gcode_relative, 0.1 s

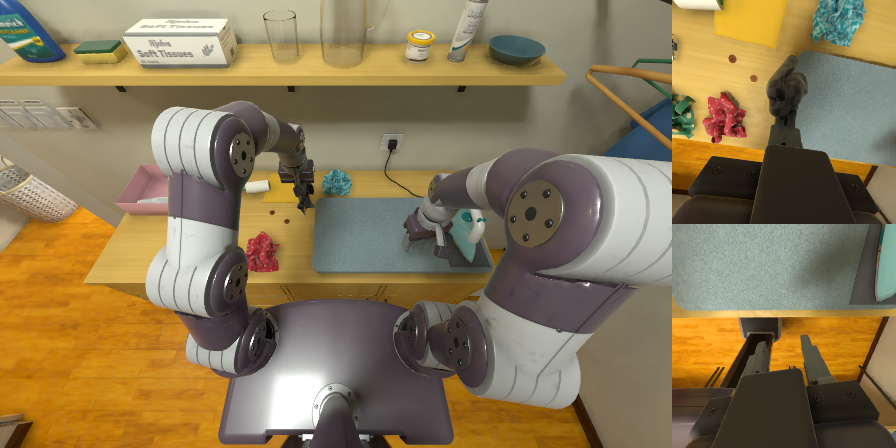R 301 -221 1123, 0 0 -100, 18 -98 0, 46. L 498 110 1126, 17 0 -99, 0 -100 0, 2. Base. Head 0 57. Camera 12 -1 1677, 54 0 -84, 0 -100 0

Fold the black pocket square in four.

T1 G91 G1 X-0.4 Y-0.2 Z0.1
T2 G91 G1 X-0.4 Y-0.2 Z0.2 A0.0 B0.0 C0.0 S4.2
M100 (base) 2.5 30.3 0.0
